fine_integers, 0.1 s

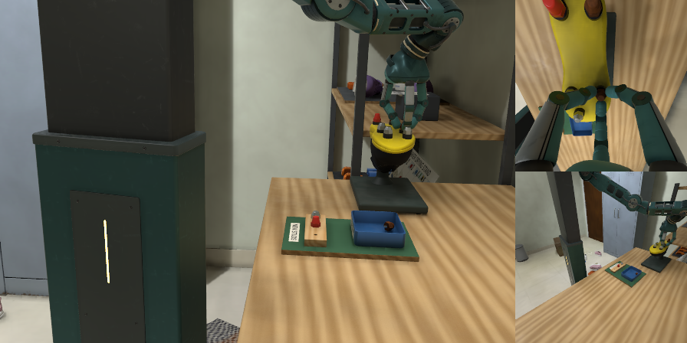R 427 -397 1009, 3 -3 -100, -32 -95 2, 17, tips 0 -17 153, 15 8 153, -15 8 152. Base. Camera -832 -432 1207, 93 28 -25, 29 -96 1
42668,-39709,100866,30714,-5009,512,1718,0,-1692,15317,1471,849,15287,-1452,838,15249,0,0,0

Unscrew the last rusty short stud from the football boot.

42600,-39805,100853,28763,-11928,661,2453,0,-2117,15220,1749,1037,15192,-1785,999,15246,-16,0,3
